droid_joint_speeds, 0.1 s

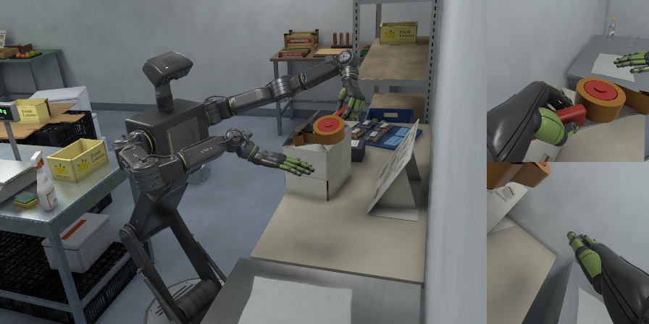R joints 96 29 -86 102 52 -60 59, 571 2 1103, 28 14 -95, 86 40 32, 29, tips 56 104 74, 27 143 97, 5 153 102, -17 145 98, -40 123 85. L joints 105 37 -63 27 104 -96 -16, 601 336 1230, -21 -42 -88, -91 42 1, 16, tips 18 -31 124, 24 -64 126, 4 -60 125, -13 -54 120, -28 -58 109. Torso joints 436. Base. Camera 1409 -1125 1845, -61 67 -42, 77 63 -9

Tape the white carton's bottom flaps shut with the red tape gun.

[0.00, 0.00, 0.00, 0.01, 0.00, -0.01, 0.01, 0.69, 0.000, 0.000, 0.000, 0.000, 0.000, 0.000, 0.000, 0.000, 0.000, 0.000, 0.000, 0.000, 0.000, 0.000, 0.000, 0.00, 0.02, 0.00, 0.04, 0.00, 0.00, 0.02, 0.99, 0.000, 0.000, 0.000, 0.000, 0.000, 0.000, 0.000, 0.000, 0.000, 0.000, 0.000, 0.000, 0.000, 0.000, 0.000, 0.000, -0.148, 0.285, -0.01]
